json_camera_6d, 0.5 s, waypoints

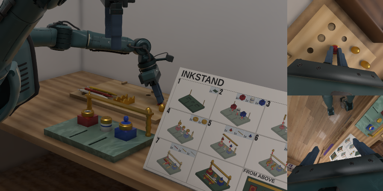R -66 -125 1034, -3 95 32, -17 -32 93, 110. L 62 13 1778, 34 91 23, -16 30 -94, 14. Base. Camera 613, 3 -95 -32
{"right": {"position": [-0.066, -0.125, 1.034], "rotation": [-0.984, 0.028, -0.175, -0.175, -0.317, 0.932], "gripper": 0.110}, "left": {"position": [0.062, 0.013, 1.778], "rotation": [0.926, -0.286, -0.247, -0.158, 0.302, -0.940], "gripper": 0.014}, "base": [0.000, 0.000, 0.000]}

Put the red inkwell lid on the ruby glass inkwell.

{"right": {"position": [-0.066, -0.125, 1.034], "rotation": [-0.984, 0.028, -0.175, -0.175, -0.317, 0.932], "gripper": 0.110}, "left": {"position": [0.063, -0.016, 1.768], "rotation": [0.926, -0.286, -0.247, -0.158, 0.302, -0.940], "gripper": 0.000}, "base": [0.000, 0.000, 0.000]}
